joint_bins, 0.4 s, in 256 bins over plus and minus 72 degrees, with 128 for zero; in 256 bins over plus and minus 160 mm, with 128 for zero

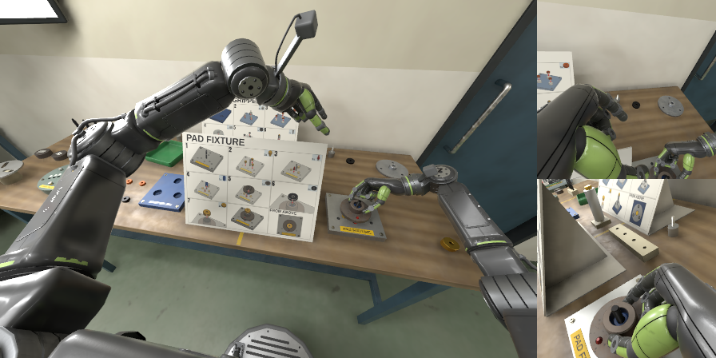R joints 51 38 -35 60 108 -87 -18, 517 -213 964, -52 55 -65, 74 68 -1, 23, tips 16 21 124, 15 72 125, 7 45 62, -10 43 56, -22 42 51. L joints 92 29 -65 102 69 -65 92, 523 -46 1234, 0 -73 -69, -100 -1 0, 40, tips 15 -9 124, 15 -85 125, 6 -43 74, -10 -40 66, -22 -39 59. Torso joints 457. Base. Head 10 44. Camera 107 13 1430, 71 13 -69, 17 -98 0

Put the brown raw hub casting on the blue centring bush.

128 128 128 129 128 128 129 63 125 103 135 125 152 135 128 128 128 128 128 128 128 128 128 128 128 128 128 128 128 128 106 128 128 128 128 128 128 128 128 128 128 128 128 128 128 128 128 128 128 128 128 128
